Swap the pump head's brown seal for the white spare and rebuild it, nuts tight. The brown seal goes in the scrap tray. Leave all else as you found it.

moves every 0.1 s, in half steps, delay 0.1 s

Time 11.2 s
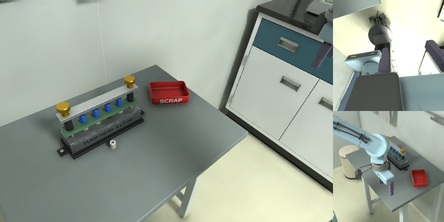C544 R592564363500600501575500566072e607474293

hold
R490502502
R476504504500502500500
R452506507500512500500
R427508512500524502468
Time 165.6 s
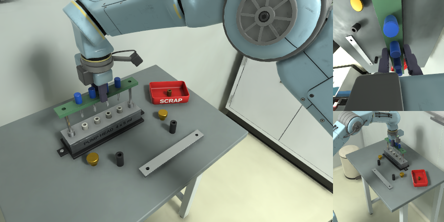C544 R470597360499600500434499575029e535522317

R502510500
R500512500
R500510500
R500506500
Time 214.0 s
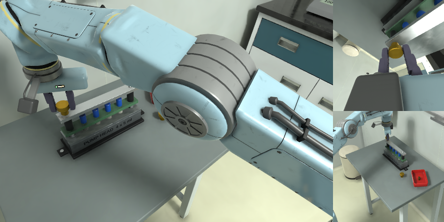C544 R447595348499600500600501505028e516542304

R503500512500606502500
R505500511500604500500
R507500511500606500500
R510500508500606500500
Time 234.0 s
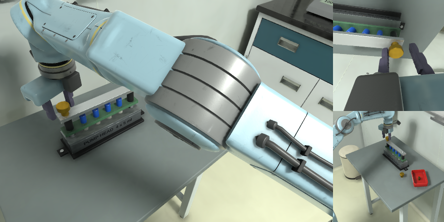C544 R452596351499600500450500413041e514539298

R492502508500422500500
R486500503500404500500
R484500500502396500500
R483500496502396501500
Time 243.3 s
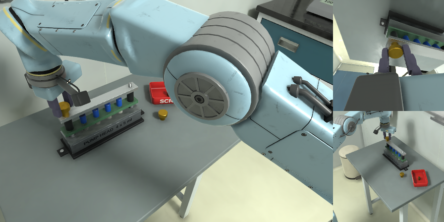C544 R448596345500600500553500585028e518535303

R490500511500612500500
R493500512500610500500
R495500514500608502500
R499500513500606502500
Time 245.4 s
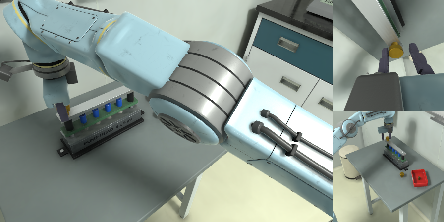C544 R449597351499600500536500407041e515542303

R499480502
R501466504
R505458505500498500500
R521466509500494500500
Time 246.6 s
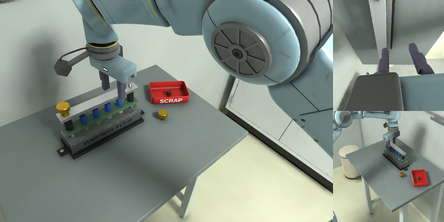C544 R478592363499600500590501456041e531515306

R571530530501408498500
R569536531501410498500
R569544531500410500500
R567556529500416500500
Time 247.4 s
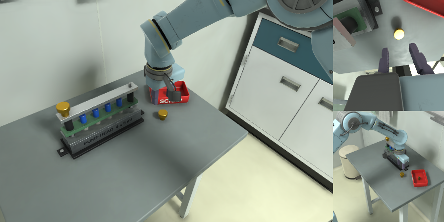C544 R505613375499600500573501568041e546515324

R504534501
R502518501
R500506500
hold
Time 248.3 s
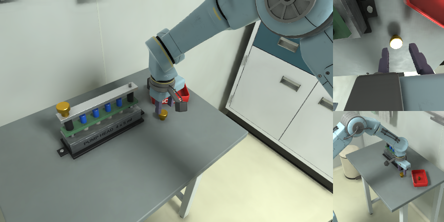C544 R506621375499600500570501572041e546518326

R500530502
R500526502
R503518503
R505508503
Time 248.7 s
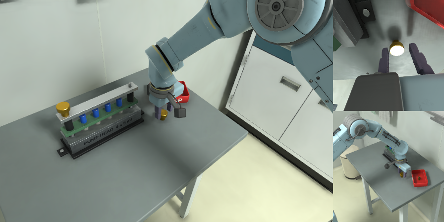C544 R506626375499600500570501572041e545522328

R502502501
hold
R500500500500498500460
R500500500
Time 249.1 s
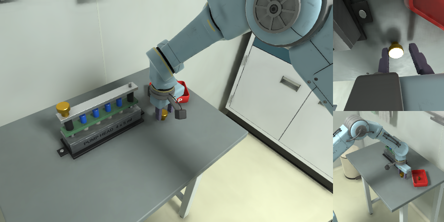C544 R507627376499600500570501572041e545522328

hold
hold
hold
hold
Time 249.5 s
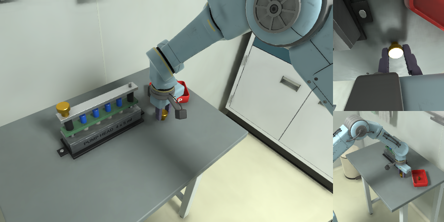C544 R507627376499600500569501572028e545522328

hold
hold
R500486500
R500470500500494500500
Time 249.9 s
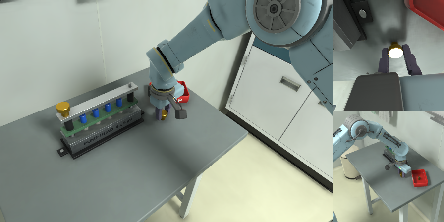C544 R507626376499600500569501572028e545521328

R498446500502472500500
R494430499500448500500
R492424500500428500500
R490432500500416500500
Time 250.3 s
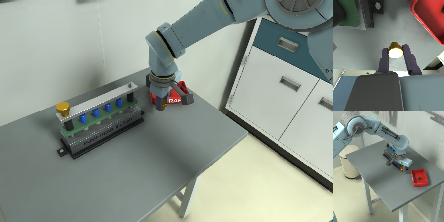C544 R506612376499600500540500592028e550514326

R485442499500410500500
R484444500500408500500
R480448501500408500500
R473450500500410500500
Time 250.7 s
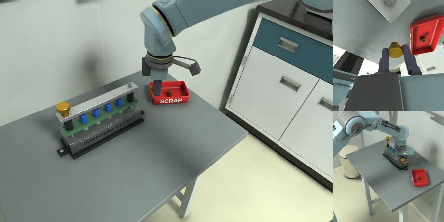C544 R502600376499600500472499596028e556510327

R465452500500412500500
R454454499500414500500
R447470501500430500500
R444488499500450500500
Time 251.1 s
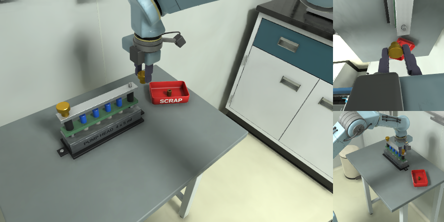C544 R493590376499600500422499562028e554513329

R463506499500474500500
R484512500500490500500
R494508501
hold
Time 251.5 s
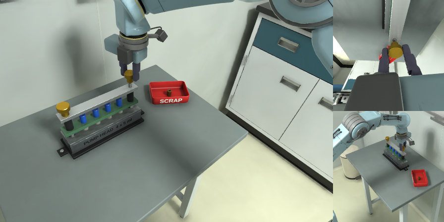C544 R488592376499600500415499552028e550518329

hold
hold
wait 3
R500506500
R500512500
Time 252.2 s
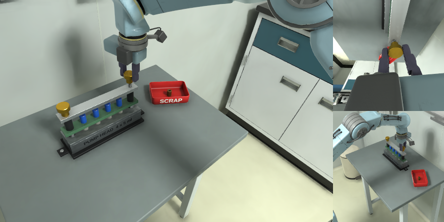C544 R488592376499600500415499553028e550518329

R500516500
R502512500
R502508500
hold
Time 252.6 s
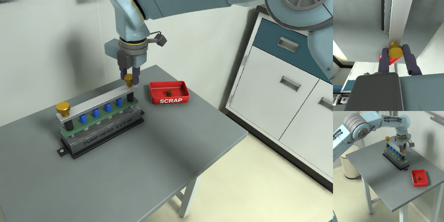C544 R488595376499600500415499553028e550518330

hold
R497502497500526500500
R494500493500556500500
R492500492500580500500
R490500492500598500500
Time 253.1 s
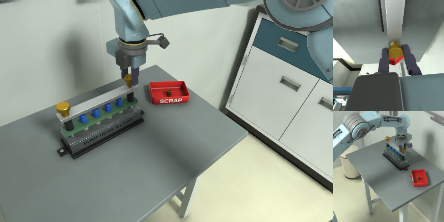C544 R487595375499600500433499574028e548518328

R488500495500606500500
R487500497500606500500
R485500499500608500500
R486500501500608500500
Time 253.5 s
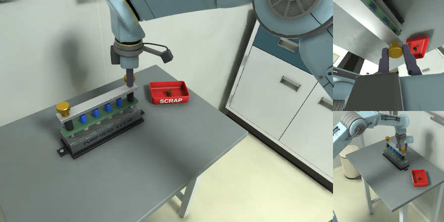C544 R485595374499600500506500600028e543519324

R487500505500606500500
R489500507500606500500
R490500511500608500500
R493500512500606500500
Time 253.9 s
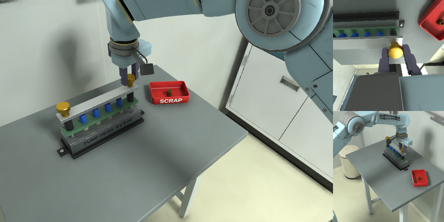C544 R482595376499600500577501564028e537521321

R495500514502606500500
R497500513500606500500
R501500514500608500500
R503500514500610500500
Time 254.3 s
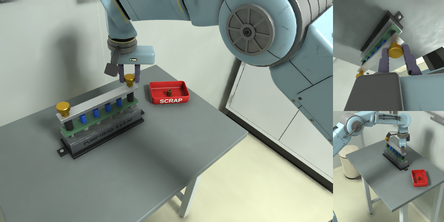C544 R481595378499600500599501489028e533525319

R507500513500606500500
R509500512500608500500
R511500510500608500500
R512500507500608500500
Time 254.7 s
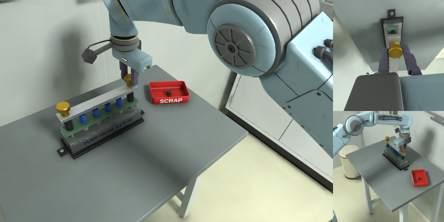C544 R482595380499600500568500427028e531527317

R514500505500608500500
R515500501500606500500
R514500499500606500500
R514500497500604500500
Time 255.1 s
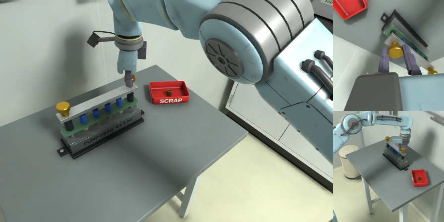C544 R485595381499600500484500401028e528527313

R511500495500588500500
R509500494500568498513
R505500497500538498500
R501500498500512500500
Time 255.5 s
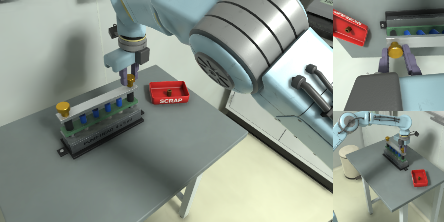C544 R487595381500600500431500428034e525528310

hold
hold
hold
R499500504500474500500
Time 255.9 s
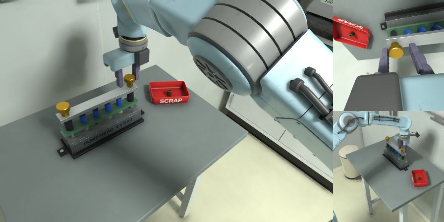C544 R487596381500600500429500429041e525528310

R496500509500444500500
R492500510500420500500
R487500507500404500500
R484500504500398500500
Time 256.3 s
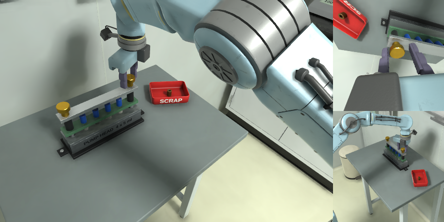C544 R486595382499600500478500402041e528528314

R484500502500396498500
R485500497500396498500
R486500493500396500500
R487500489500396500500
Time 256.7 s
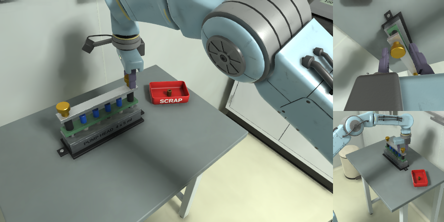C544 R482595382499600500554501416041e531528318

R489500488500394500500
R491500488500396500500
R494500485500396500500
R498500482500396498500
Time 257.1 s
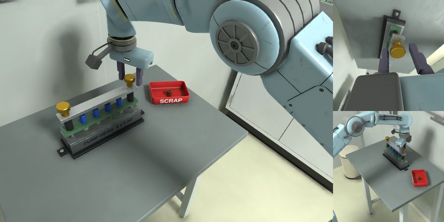C544 R480595379499600500598501480041e533526319

R502500483500396498500
R504500485500396500500
R507500486500396500500
R509500486500396500500
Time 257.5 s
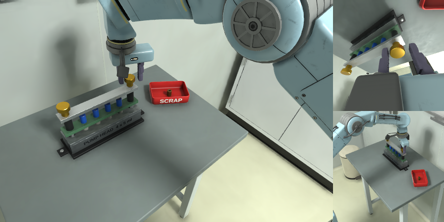C544 R481595376499600500588501547041e536523320

R512500489500398500500
R515498492500396500500
R517500494500394500500
R516500498500394500500
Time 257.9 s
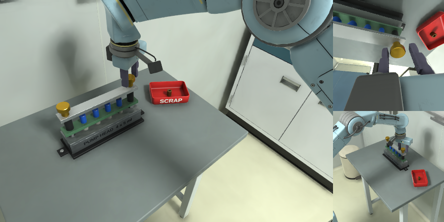C544 R484595373499600500520500598041e542518323

R516500500500394500500
R515502504500396500500
R516500508500396500500
R515500511500396500500
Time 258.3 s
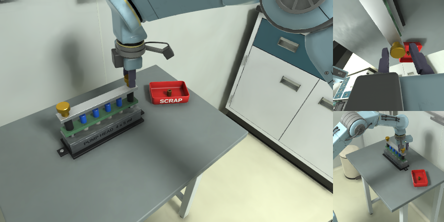C544 R487595374499600500444499583041e548517327

R511500512500396500500
R505500513500398500500
R501500514500402500481
R497500513500414500500
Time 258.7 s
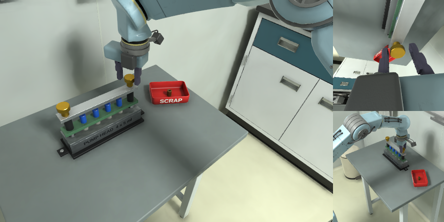C544 R489595377499600501402499520041e552519332

R494500510500432500500
R497502505500460500500
R499502502
R500502500500498500500
